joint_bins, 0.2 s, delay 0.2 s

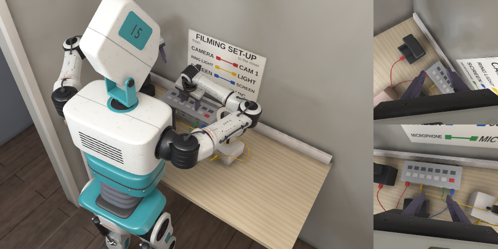R joints 84 25 -85 102 -111 81 84, 507 -34 975, 31 14 -94, -8 -98 -17, 70. L joints 94 38 -82 86 -102 85 103, 607 201 1060, 35 -3 -94, 77 -56 31, 70. Torso joints 406. Base. Camera -553 -539 2049, 62 30 -72, 46 -89 2

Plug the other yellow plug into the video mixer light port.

128 128 128 128 128 128 128 139 128 128 128 128 128 128 128 139 128 128 128 128
